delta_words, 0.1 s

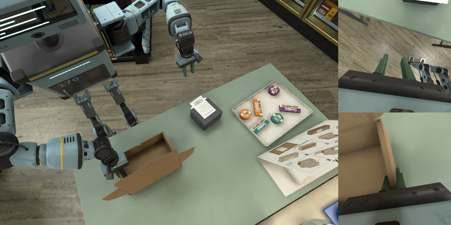R -272 900 153, 19 91 -36, -88 -1 -48, 9. L 53 823 683, 9 98 -15, -88 1 -48, 35. Base. Camera 1703, -6 88 47, 100 7 0

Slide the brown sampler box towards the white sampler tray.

R right 41 away 3 tipnear 1 close 1 L right 0 tipaway 0 B500500500
